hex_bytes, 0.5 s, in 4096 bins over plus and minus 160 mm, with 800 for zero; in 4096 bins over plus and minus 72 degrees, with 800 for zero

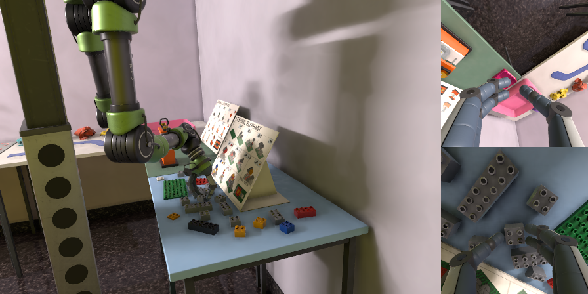R -96 467 1067, -2 100 1, -85 -2 52, 34, tips 0 -26 145, 12 25 147, -12 25 147. L -539 128 1629, -6 92 39, -88 -23 41, 15, tips 0 17 145, 12 -15 146, -12 -15 146. Base. Camera 492, -2 26 97, 100 6 0

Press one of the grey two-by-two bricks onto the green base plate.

800800800800800800EA480093877C8007067A880070C7A8800800800800800800E13800800800800800800800800800800800800
